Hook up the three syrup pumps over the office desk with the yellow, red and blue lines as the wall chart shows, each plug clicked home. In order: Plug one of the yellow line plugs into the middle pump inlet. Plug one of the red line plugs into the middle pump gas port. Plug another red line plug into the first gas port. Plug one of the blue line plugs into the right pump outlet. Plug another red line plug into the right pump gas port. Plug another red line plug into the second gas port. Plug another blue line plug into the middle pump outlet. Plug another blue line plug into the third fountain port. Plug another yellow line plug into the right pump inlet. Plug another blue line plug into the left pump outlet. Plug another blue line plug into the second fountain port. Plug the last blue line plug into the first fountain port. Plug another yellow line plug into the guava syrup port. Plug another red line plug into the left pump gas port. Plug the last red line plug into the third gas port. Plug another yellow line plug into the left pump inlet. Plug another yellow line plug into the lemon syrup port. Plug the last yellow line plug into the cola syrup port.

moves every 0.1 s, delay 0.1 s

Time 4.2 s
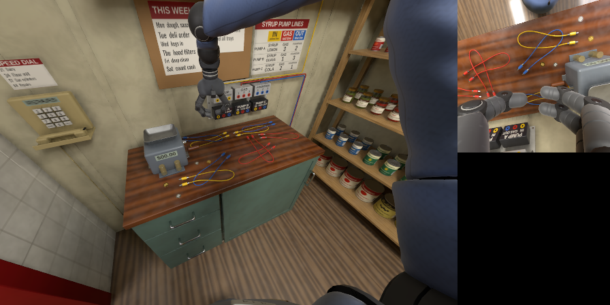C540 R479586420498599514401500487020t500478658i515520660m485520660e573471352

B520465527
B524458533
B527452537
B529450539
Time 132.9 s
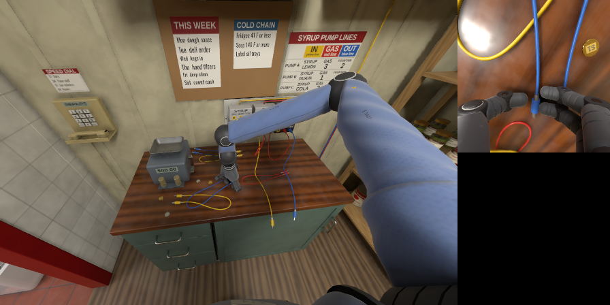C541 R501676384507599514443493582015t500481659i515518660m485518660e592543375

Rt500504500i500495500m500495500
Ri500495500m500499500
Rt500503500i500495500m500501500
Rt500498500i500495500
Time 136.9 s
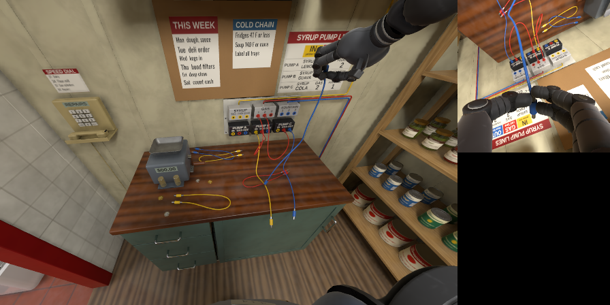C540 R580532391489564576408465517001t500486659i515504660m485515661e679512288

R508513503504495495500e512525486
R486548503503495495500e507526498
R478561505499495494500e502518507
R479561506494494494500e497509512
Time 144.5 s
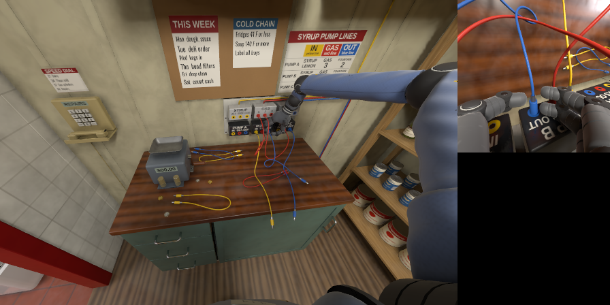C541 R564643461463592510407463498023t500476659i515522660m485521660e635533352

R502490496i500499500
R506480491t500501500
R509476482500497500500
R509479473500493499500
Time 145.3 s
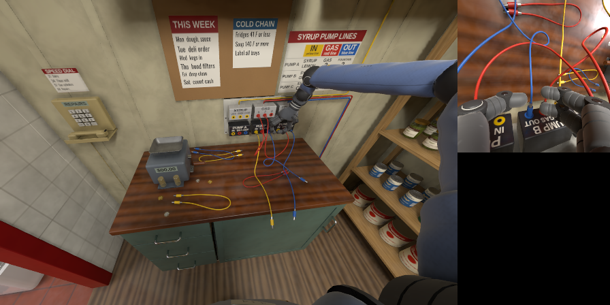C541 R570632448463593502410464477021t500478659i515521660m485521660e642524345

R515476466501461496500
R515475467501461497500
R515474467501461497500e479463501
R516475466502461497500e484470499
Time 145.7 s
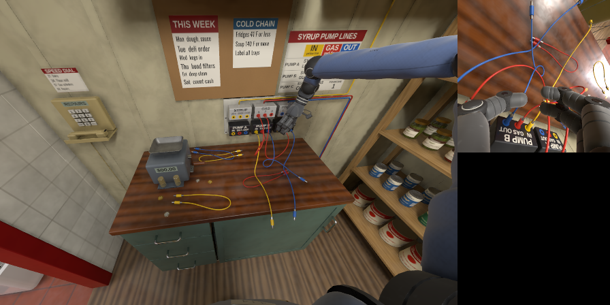C541 R578621432472595485440470426021t500478659i515521660m485521660e638506341

R515474467502460497500e488475497
R516475466502460498500e489473495
R516476466502460498500
R516479464502461499500
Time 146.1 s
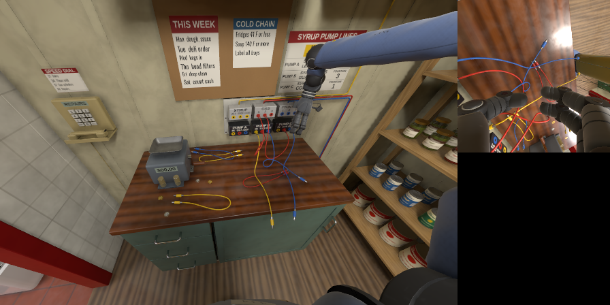C541 R584612420484596478484475404021t500478659i515521660m485521660e637497338

R517486462502461499500
R518496462502461500500
R516511467501460500500e510499489
R513525473501460501500e513511495
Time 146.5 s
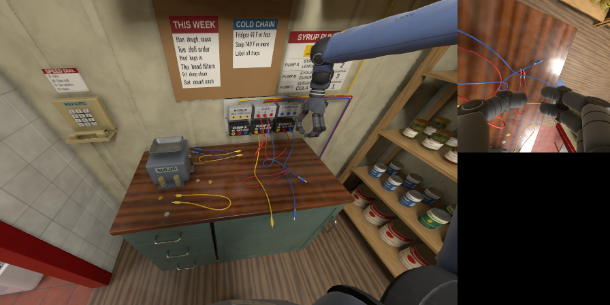C541 R593607404497597477540480410021t500478659i515521660m485521660e640487329

R509535482501461501500e511518502
R505540489502462501500e508519506
R501542493501462502500e505520509
R500541495501461503500e510530509
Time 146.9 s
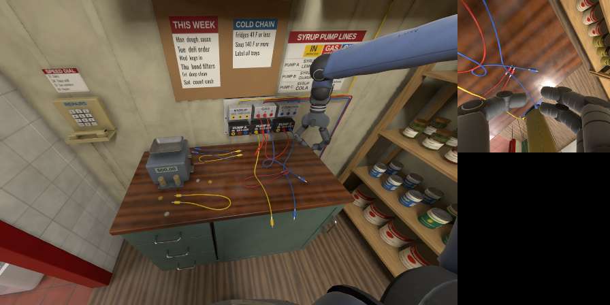C541 R597622396508598480584483448021t500478659i515521660m485521660e644493328

R500541496501461503500e517542507
R501542496501462503500e516541506
R501542497500462503500
R500541497500462503500
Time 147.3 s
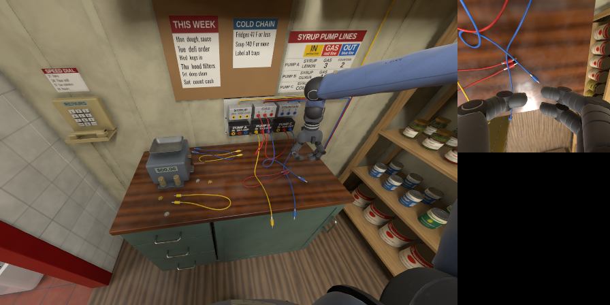C541 R598641395513598487599487503021t500478659i515521660m485521660e649507331

R499539497500464503500e508528504
R500534497500468502500e516542500
R501529497500476502500e513537500
R502524498500485501500e506523502
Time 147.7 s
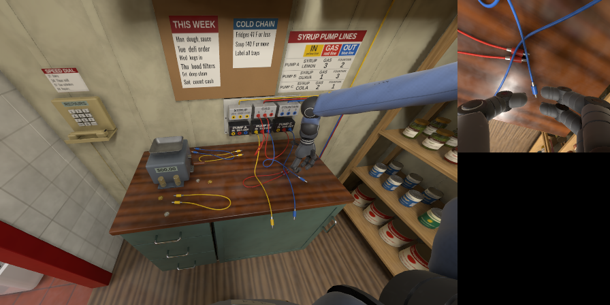C541 R599660394515599493581492557021t500478659i515521660m485521660e653522334

R500521499500493501500e503519503
R499521498e506526501
R499513498501500500500e506520499
R500504499e504511499
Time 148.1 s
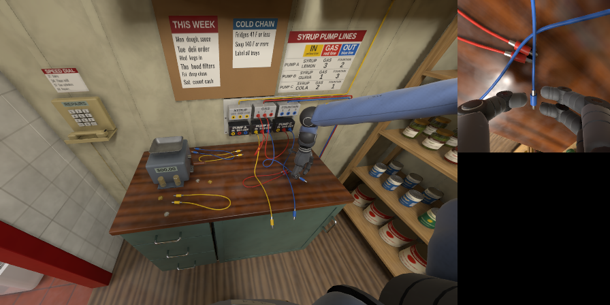C541 R599669394514599493576493565021t500478659i515521660m485521660e654528335

Re501504500
hold
hold
R499499500500498500500
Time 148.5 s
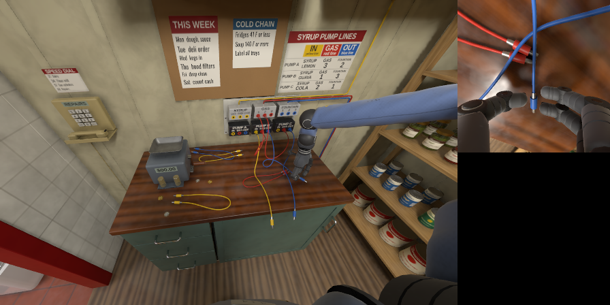C541 R599670394514599494576493565021t500478659i515521660m485521660e655531334

R500502501500496500500
R500503500500496500500
R500502499500497500500
R501502498500498500500
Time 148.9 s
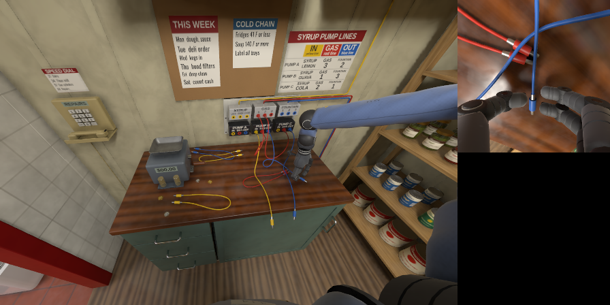C541 R600672395514599495572493569021t500478659i515521660m485521660e654531335

R502502497
R502502496
R502502496
R501502496
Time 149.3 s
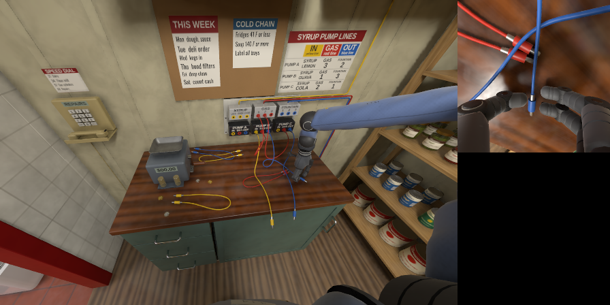C541 R601673394515599495571493570021t500478659i515521660m485521660e655532334

R501502497
R500502498
R499502499e503509499
R499502499e505514498
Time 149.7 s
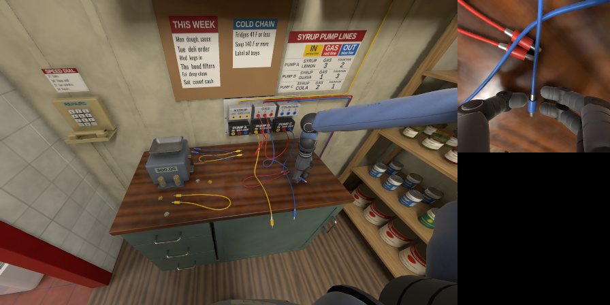C541 R601675393514599495571493570021t500478659i515521660m485521660e656533334

R500502499e503513499
R499498499e499498501
R499498499e496495503
hold
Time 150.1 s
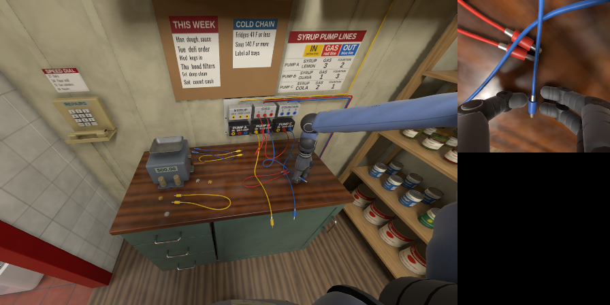C541 R601675393514599495571493570021t500478658i515521660m485521660e656534334

hold
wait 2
Rt500504500i500495500m500495500
hold
Rt500504500m500495500
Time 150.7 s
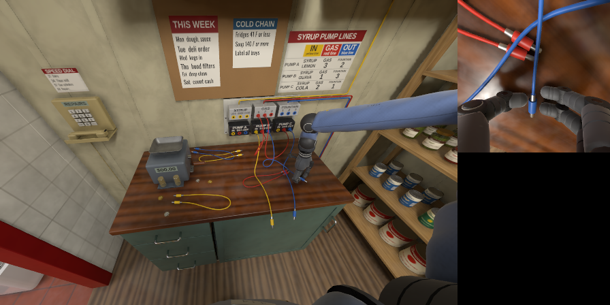C541 R601675393514599495571493570019t500479658i515520660m485520660e656534334

Rt500503500i500496500m500495500
Rt500503500i500496500m500495500
Rt500498500i500496501m500501500
Ri500496501m500501500
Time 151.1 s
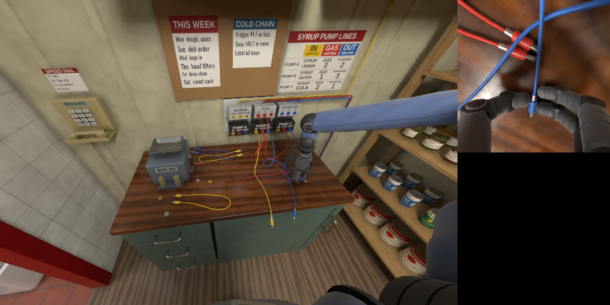C541 R601675393514599495571493570009t500483659i515514660m485515661e656534334

Ri500495500
Ri500495500
Ri500495500
Ri500495500
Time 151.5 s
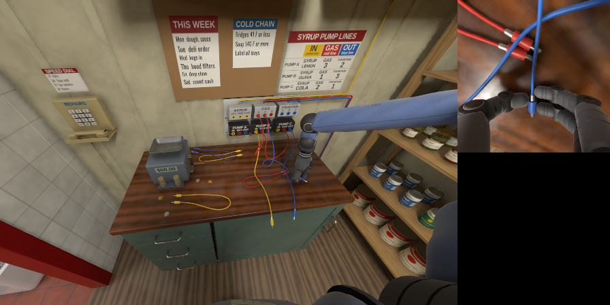C541 R601675393514599495571493570010t500480658i515509660m485516661e656534334

Ri500495500
Rt500501500i500499500m500499499
Rt500508497i500497498m500494497
Rt500515492i500492494m500488494
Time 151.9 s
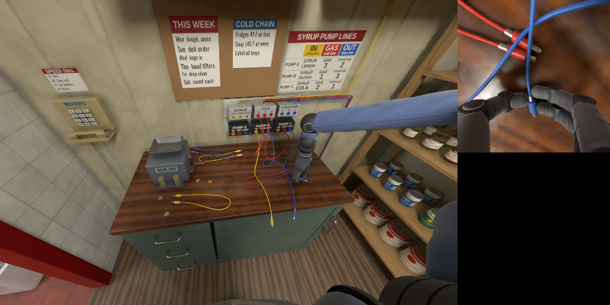C541 R601675393514599495571493570008t500480659i515505660m485516660e656534334

Rt500517490i500488493m500486493
R499493499t500513494i500490495m500489495
R499480499
R499471499501503500500t500512494m500489495
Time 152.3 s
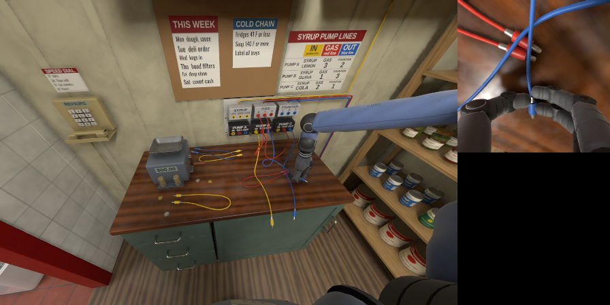C541 R601673393515599495571493570002t500485657i515505659m485514660e657533332

R499470498500509500500t500513493i500489494m500488494
R499471499499518500500t500514492i500488493m500486493
R500469501499528500500t500516490i500486492m500485492e502492496
R500465503499535501500t500518489i500485491m500483491e502491495
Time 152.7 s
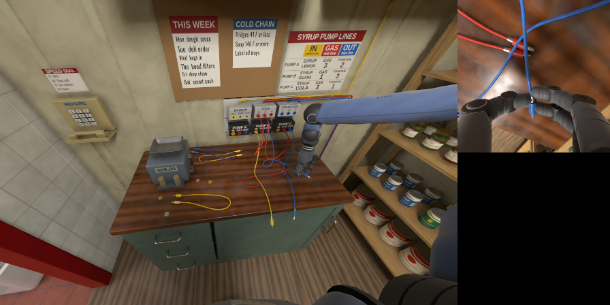C541 R601661394513599492584493554002t500485658i515505660m485514660e659529330

R500463505499538501500e504494494
R501462507499540501500e503495495
R500463510500540501500i500485491e502493495
R500464514500539501500
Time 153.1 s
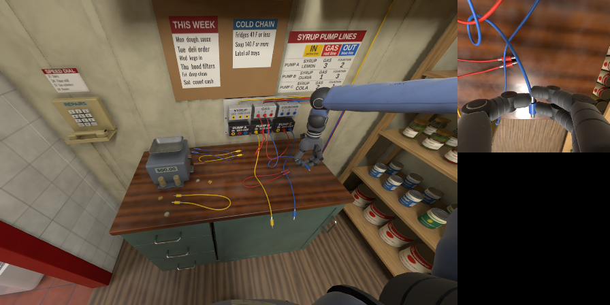C541 R601645396505599487600495499001t500485658i515504660m485514661e661525326

R501465516499539501500
R501467518500539501500e498490499
R502469520500540500500e496483499
R501469522500540500500e493478500
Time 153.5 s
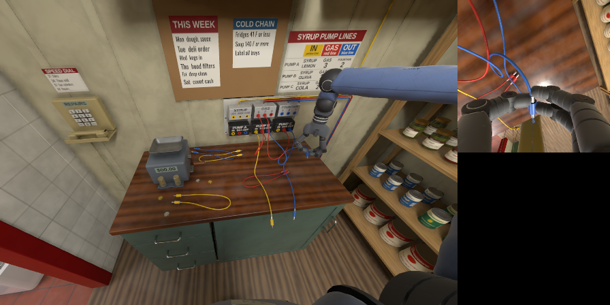C541 R602633403496599486586496449001t500485658i515504660m485513661e661523325

R501471523501539501500e495485500
R501472526501539501500e497493501
R502475527501540501500e497499503
R502476527501539500500e496499504
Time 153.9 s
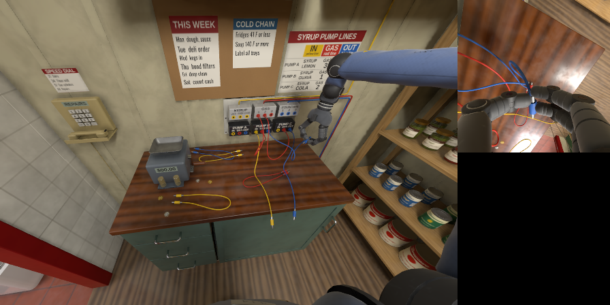C541 R603621414489599491542497409001t500485658i515504660m485513661e659516324

R501476527501539500500
R500476528501540500500
R500477528501540500500e490491508
R501478529501540500500e487486509
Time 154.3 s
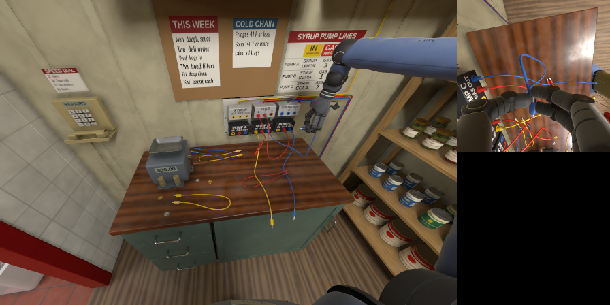C541 R604610429486599501476498403001t500485658i515503660m485513661e656513327

R500479531502540499500e486491512
R500484531502539499500e485498516
R499489533501539499500e481501520
R499499531501538500500e481504521
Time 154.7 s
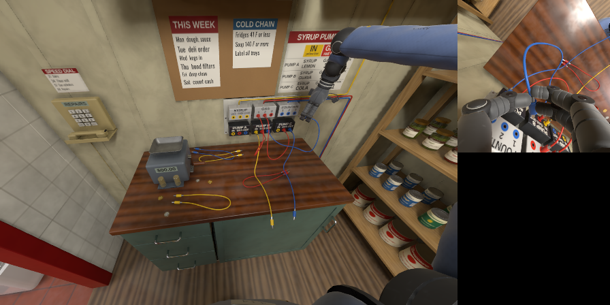C541 R605603443490599510426499433001t500485658i515503660m485513661e649510333

R497512525501537499500
R497518517501532499500
R497518512501523499500
R497514511501514500500
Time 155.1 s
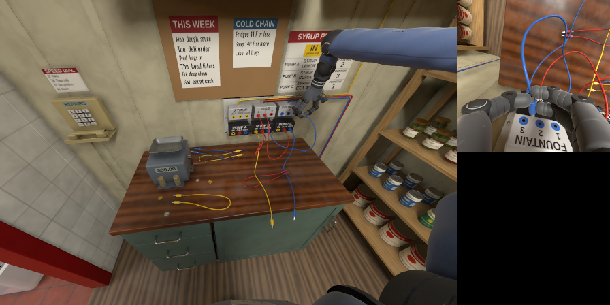C541 R604607453496599513403500474001t500485658i515503660m485513661e644512338

R497510514
R497507512501501499500t500516490i500487492m500485492
R497503506t500514492i500489493m500487493
hold
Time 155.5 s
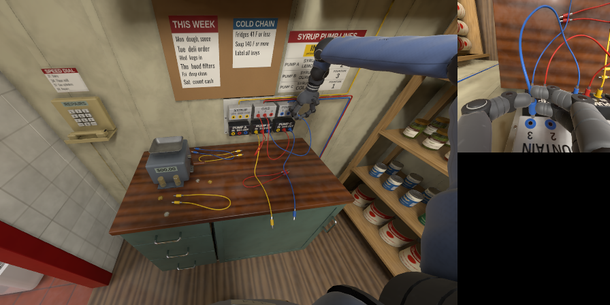C541 R604613459498599514401500486001t500485658i515503660m485513661e640515343

hold
hold
hold
hold
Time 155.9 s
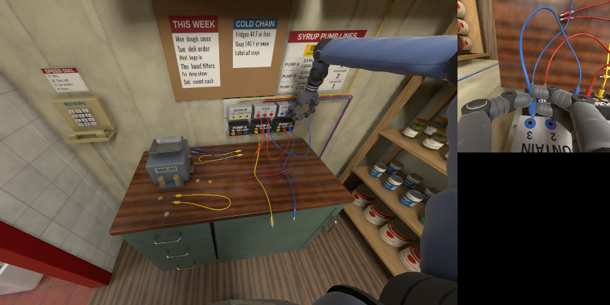C541 R604613459498599514401500486001t500485658i515504660m485513661e640516344

hold
hold
hold
hold
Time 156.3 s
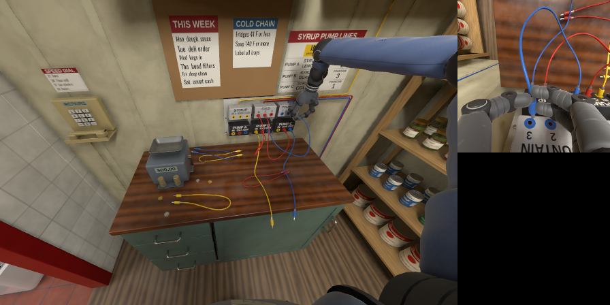C541 R603613459498599514401500486001t500485658i515504660m485513661e640516344

hold
hold
hold
R499498500500501500500
R499498501501503500500
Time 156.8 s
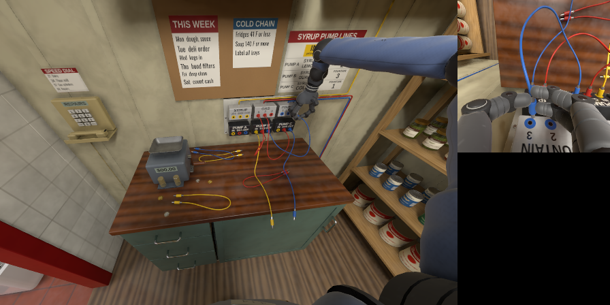C541 R603613459498599514401500486001t500485658i515504660m485513661e639516344

R498498502501504500500
R498499503501504500500
R498499503501504500500
R498499503501504500500
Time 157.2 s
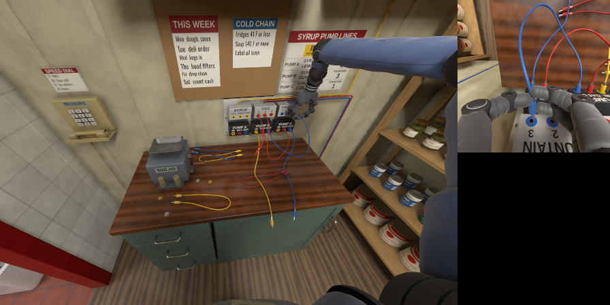C541 R603613461499599515400500491001t500485658i515504660m485513661e639516344

R498498503501503500500
R499497503
R499497503
R498498504
